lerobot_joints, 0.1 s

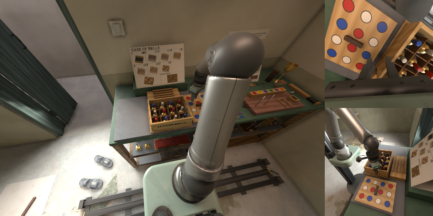R joints 18 21 -4 108 2 51 -59, 483 -174 166, -1 0 -100, -58 81 0, 31. Torso joints 516. Camera 8 136 702, 62 -12 -78, -18 -98 0
{"j1.pos": 18.0, "j2.pos": 21.4, "j3.pos": -4.1, "j4.pos": 107.7, "j5.pos": 1.8, "j6.pos": 51.4, "j7.pos": -58.7, "grip.pos": 28, "t1.pos": 516.3}

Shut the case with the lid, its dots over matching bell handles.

{"j1.pos": 20.3, "j2.pos": 23.8, "j3.pos": -4.6, "j4.pos": 104.0, "j5.pos": 2.1, "j6.pos": 52.6, "j7.pos": -70.6, "grip.pos": 40, "t1.pos": 516.4}
